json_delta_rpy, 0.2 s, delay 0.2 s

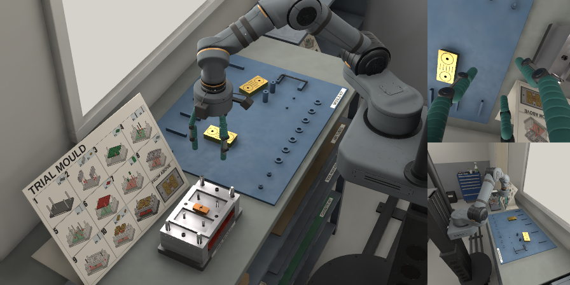R 480 220 110, 0 2 -100, -85 52 1, 84. Base. Camera -127 1411 1331, 34 -66 -67, -89 -45 -1

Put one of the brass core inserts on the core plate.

{"arm": {"position": {"x": 13.7, "y": -38.4, "z": -13.4}, "rotation": {"roll": -0.1, "pitch": -0.1, "yaw": -0.2}}}
